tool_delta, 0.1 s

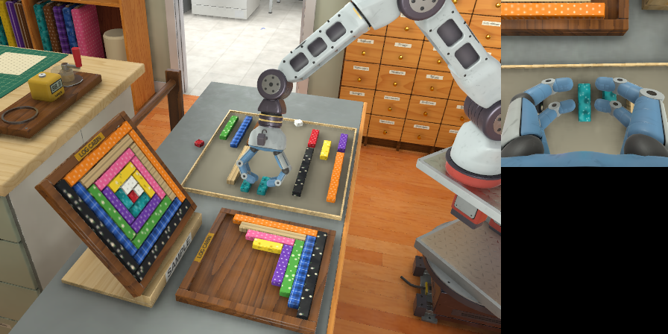R 41 725 953, -11 90 -42, -97 0 25, 29, tips 18 -23 131, 18 22 130, -18 22 131, -18 -22 131. Base. Camera 758, 1 58 82, 100 -2 0

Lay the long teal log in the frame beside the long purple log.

R497499508500500500494t500502500i500495500m500495500r500505500
